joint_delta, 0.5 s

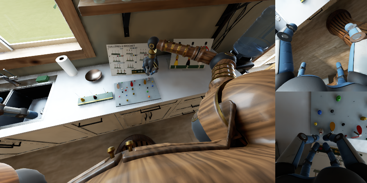R joints 58 79 -93 105 78 -90 1, 661 -315 115, 0 0 -100, 69 72 0, 23, tips 0 -22 179, 21 0 179, 0 21 179, -21 0 179. L joints 100 101 -38 144 -40 107 -24, 265 359 485, 0 0 -100, 15 -99 0, 195, tips 0 110 179, 110 0 179, 0 -110 179, -110 0 179. Torso joints 427. Base. Camera 102 -21 748, 52 -17 -84, -30 -95 0

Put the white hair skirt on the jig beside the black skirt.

R503484485496481510497499t500499500i501500500m500500500r500500500 Lr500500500 B500500500
